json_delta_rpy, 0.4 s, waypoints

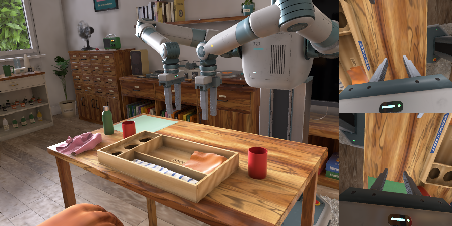R 468 -297 117, 0 1 -100, 100 6 0, 54. L 465 -112 117, 0 -1 -100, -100 0 0, 54. Base. Camera 1415 495 460, -73 -63 -28, -64 77 -6

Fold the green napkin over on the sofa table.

{"right": {"position": {"x": -6.7, "y": -5.8, "z": -3.0}, "rotation": {"roll": -0.8, "pitch": 0.1, "yaw": -3.2}}, "left": {"position": {"x": 0.4, "y": -11.2, "z": -3.6}, "rotation": {"roll": 0.1, "pitch": -0.5, "yaw": 0.0}}, "base": {"forward": 0.0, "left": -0.2, "turn_left": 0.0}}
